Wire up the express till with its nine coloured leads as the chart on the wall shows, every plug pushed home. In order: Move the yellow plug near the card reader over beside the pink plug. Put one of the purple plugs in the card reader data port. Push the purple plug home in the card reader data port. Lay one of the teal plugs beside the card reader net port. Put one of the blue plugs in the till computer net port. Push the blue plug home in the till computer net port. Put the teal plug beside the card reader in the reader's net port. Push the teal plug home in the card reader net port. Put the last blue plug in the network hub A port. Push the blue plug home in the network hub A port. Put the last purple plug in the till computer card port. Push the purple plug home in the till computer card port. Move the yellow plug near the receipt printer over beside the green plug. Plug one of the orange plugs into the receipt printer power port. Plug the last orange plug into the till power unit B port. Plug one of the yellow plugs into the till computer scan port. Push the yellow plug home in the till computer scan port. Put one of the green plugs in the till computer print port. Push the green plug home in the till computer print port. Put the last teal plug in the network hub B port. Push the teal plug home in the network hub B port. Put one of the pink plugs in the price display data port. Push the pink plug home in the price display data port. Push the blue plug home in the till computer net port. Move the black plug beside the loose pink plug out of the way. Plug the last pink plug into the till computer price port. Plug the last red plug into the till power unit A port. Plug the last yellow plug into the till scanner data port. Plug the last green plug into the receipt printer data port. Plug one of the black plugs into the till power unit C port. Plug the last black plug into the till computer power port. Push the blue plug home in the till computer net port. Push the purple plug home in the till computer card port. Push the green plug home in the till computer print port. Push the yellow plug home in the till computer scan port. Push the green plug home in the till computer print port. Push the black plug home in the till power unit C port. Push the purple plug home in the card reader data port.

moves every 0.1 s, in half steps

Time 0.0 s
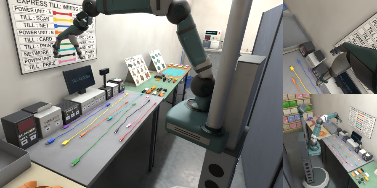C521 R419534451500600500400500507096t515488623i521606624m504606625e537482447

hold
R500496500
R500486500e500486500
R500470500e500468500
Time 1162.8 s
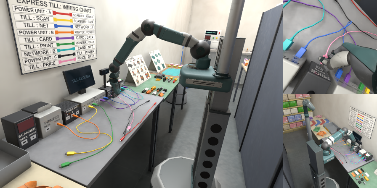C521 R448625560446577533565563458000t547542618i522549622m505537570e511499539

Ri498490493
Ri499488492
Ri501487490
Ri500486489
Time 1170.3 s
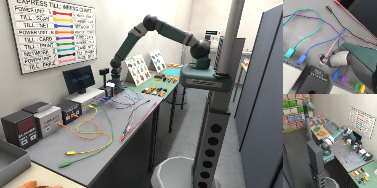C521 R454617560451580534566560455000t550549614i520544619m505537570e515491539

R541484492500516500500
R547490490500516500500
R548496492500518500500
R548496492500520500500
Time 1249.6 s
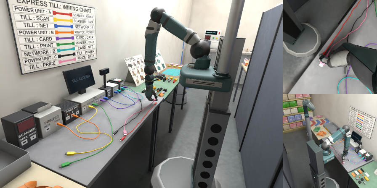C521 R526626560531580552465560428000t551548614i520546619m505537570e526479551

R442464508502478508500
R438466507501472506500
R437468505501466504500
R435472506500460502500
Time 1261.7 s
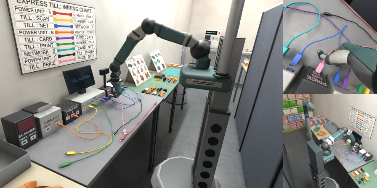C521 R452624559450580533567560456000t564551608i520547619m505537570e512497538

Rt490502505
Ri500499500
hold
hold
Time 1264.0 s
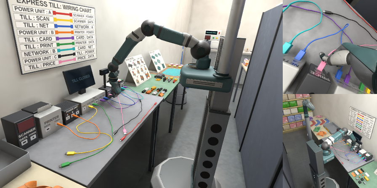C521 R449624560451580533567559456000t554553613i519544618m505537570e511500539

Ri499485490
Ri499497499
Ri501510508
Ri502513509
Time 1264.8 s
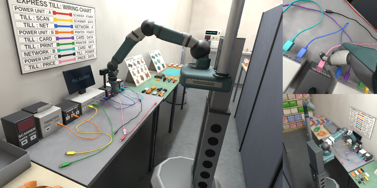C521 R448623560450580533567560456000t554553613i519550621m505537570e511499539

R516502488i499519507
R519502493i502499500
R518506500i502488496
R513508503i501485495
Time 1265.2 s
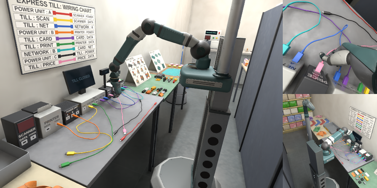C521 R452624559450580533567560456000t554553613i521552622m505537570e512497538

R505506503
Ri500496498
hold
hold
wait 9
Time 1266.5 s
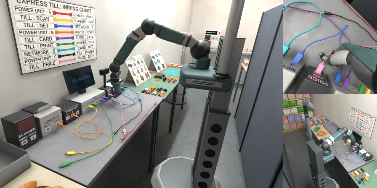C521 R452625559450580533567560456000t554553613i520545620m505537570e512498538

R495502505
R492502508
R492500508
R495498503
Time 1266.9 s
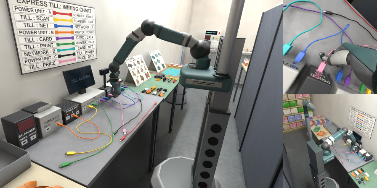C521 R451625561450580533567560456000t554553613i520546620m505537570e511499539

R494496501i500499500
R494496501i500498499
R492496502i500496498
R490498502i500494497
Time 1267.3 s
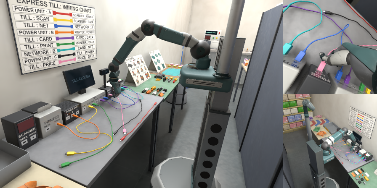C521 R450625560451580533567560456000t554553613i521548621m505537570e511499539

R489498505i499492496
R489500507i498489494
R487498507i498487493
R485498508i499485491
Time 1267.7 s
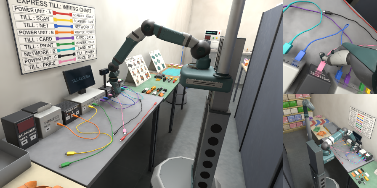C521 R450624560451581533567559455000t554553613i522548621m505537570e511499539

Ri497483490
Ri501481489
Ri502481489
Ri501482489
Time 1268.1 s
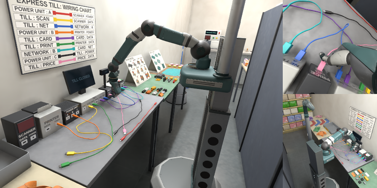C521 R450625560451580533567559456000t554553613i519544619m505537570e511499539

Ri500484489
Ri499506503
Ri500514509
R500498492i501515509
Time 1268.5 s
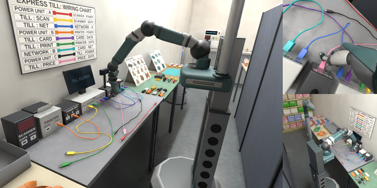C521 R448624562450580533567560456000t554553613i520538615m505537570e511500539

R503496487i501510505
R509498485i500512506
R514502488i500508504
R516508496i500502501
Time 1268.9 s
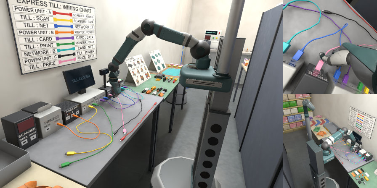C521 R450624559450580533567560456000t554553613i520549621m505537570e511498538

R513510503i500497498
R509508504i500496498
R504502501
hold
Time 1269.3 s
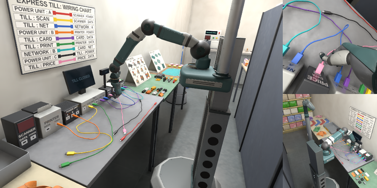C521 R452626559450580533567560456000t554553613i520546619m505537570e511498538

hold
Rt493499502
Rt500500501
Rt501500500
hold
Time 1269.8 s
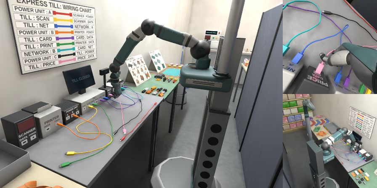C521 R452626559450580533567560456000t552553614i520546619m505537570e511498538

hold
hold
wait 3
R499500504
R498500509
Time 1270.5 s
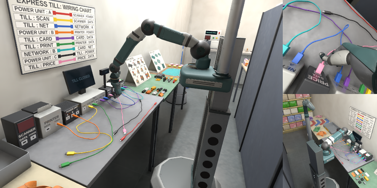C521 R452626560450580533567560456000t554553613i520546619m505537570e511498538

R496500509
R493500506
R495500503
R495500503i500499501
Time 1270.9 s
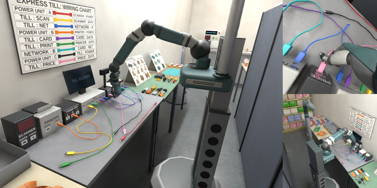C521 R451626561450580533567560456000t554553613i520546619m505537570e511499539

R493500504i501498501
R493500504i501497500
R491500504i500496499
R489500507i499495497
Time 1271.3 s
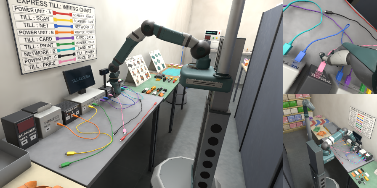C521 R450625561451580533567560456000t554553613i522547621m505537570e511499539

Ri498494495
Ri498494494
Ri499492493
Ri500490493
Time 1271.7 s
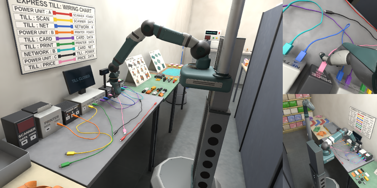C521 R450625561451580533567560456000t554553613i519546618m505537570e511500539

Ri501489495
Ri499490497
Ri499490498
Ri499490498
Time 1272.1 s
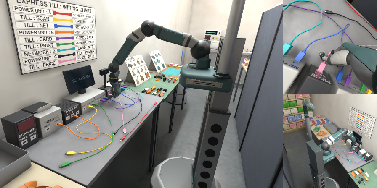C521 R450626561451580533567560456000t554553613i522544619m505537570e511500539

R489500507i498492499
R486500510i499494498
R484502510i499496497
R482504511i498502498
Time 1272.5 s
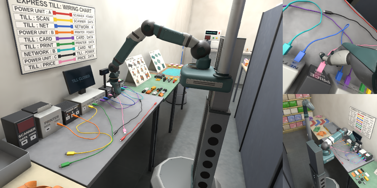C521 R450625560451580533567560455000t554553613i522545621m505537570e511500539

Ri498507500
R484504510i497506499
Ri499499496
Ri500492495
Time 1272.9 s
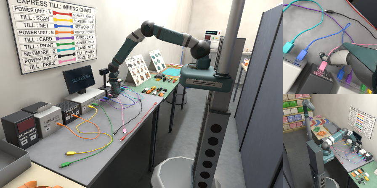C521 R449626562451580533567560455000t554553613i518552619m505537570e511501540

Ri501485494
Ri501487498
Ri500487498
Ri497487497
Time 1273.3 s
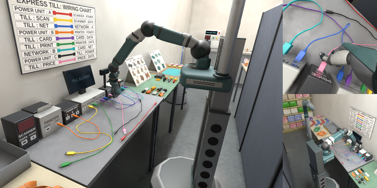C521 R450626561451580533567559455000t554553613i523548621m505537570e511501539

Ri498486496
Ri496484493
Ri498483490
Ri499487492
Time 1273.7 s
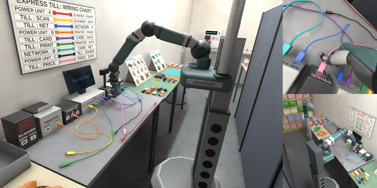C521 R450626561451581533567559455000t554553613i520546623m505537570e511500539

R482500509i499493494
Ri500497496
R481496507i502498497
R483496506i503494495
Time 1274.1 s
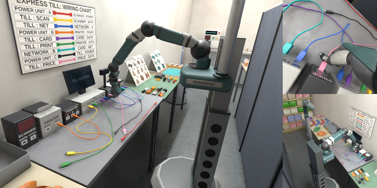C521 R450625561451580533567559455000t554553613i520551622m505537570e511500539

Ri501488492
R485498506i498482489
Ri495480489
R484496508i496483492
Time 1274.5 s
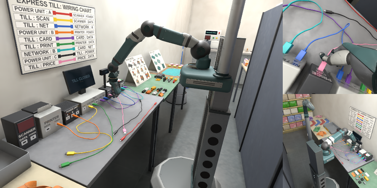C521 R449625561451581533567559455000t554553613i523549620m505537570e511501539

Ri497485495
Ri497486496
hold
Ri500482492
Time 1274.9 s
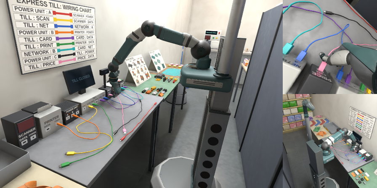C521 R450625561451581533567559455000t554553613i518550623m505537570e511500539

Ri502478487
Ri501484489
Ri500496495
R501498504i501507500
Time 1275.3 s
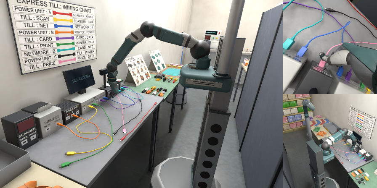C521 R447625561450580533567560456000t554553613i520535615m505537570e510501539

R499498496i503512503
R502492491i505515505
R506484492i505520508
R511478493i501520509
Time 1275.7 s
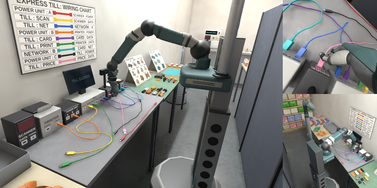C521 R448623560450580533567560456000t554553613i524553620m505537570e511499539

R517478494i497508505
R515482494i495495501
Ri497486496
Ri499488496
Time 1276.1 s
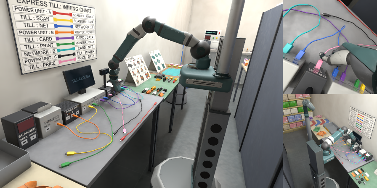C521 R450620559450580533567560456000t554553613i520551622m505537570e513495538

Ri500492496
hold
R504504499
R510512500
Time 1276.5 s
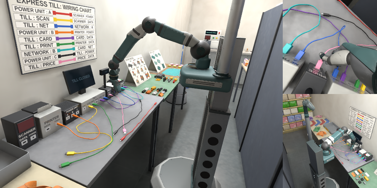C521 R450620559450580533567560456000t554553613i520546619m505537570e512495538

R511516501
R507516502
R502516501
R500514500
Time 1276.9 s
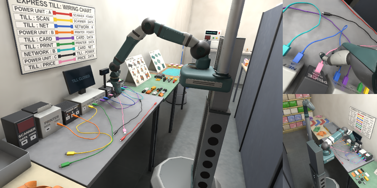C521 R452624559450580533567560456000t554553613i520546619m505537570e512497538

R500512500
hold
hold
hold
R500498506
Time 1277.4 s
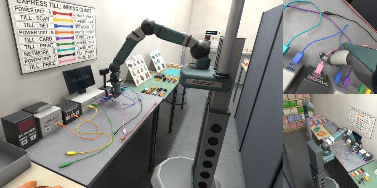C521 R452625559450580533567560456000t554553613i520546619m505537570e511498538

R499498511
R497498511
R496500507
R495500503
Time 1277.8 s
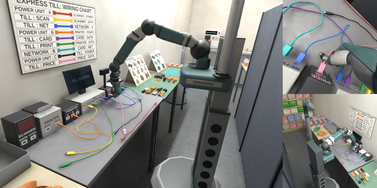C521 R451625561450580533567560456000t554553613i520546619m505537570e512498539

R494500501i501499500
R495500503i501498500
R493500504i501497500
R491498504i500496499
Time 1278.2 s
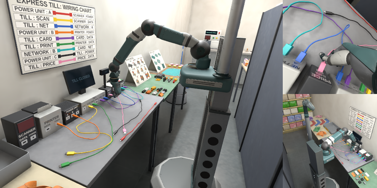C521 R451625561450580533567560456000t554553613i521546620m505537570e511499539

Ri499495498
R491500506i498493497
Ri498492495
Ri498491494
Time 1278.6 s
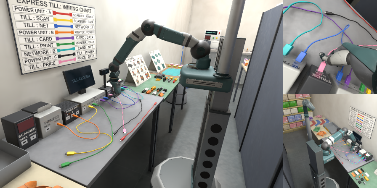C521 R451625561451580533567560455000t554553613i521546620m505537570e511499539

Ri499490493
Ri499491493
Ri497491493
Ri500492495
